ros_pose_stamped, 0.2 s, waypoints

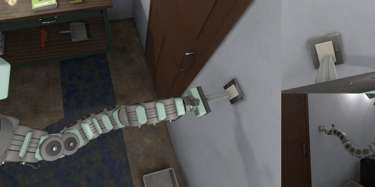R 910 -184 1273, 98 -21 0, -21 -98 0, 0. Base. Camera 460 -243 1916, 20 31 -93, 89 -44 4
pose: {position: {x: 0.9102, y: -0.1840, z: 1.2730}, orientation: {x: 0.704, y: -0.075, z: 0.702, w: 0.076}}
gripper: {position: 0.0000}
base: {forward: 0.0000, left: 0.0000, turn_left: 0.000}

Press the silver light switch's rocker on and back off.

pose: {position: {x: 0.9141, y: -0.1848, z: 1.2730}, orientation: {x: 0.704, y: -0.075, z: 0.702, w: 0.076}}
gripper: {position: 0.0003}
base: {forward: -0.0001, left: -0.0001, turn_left: 0.000}
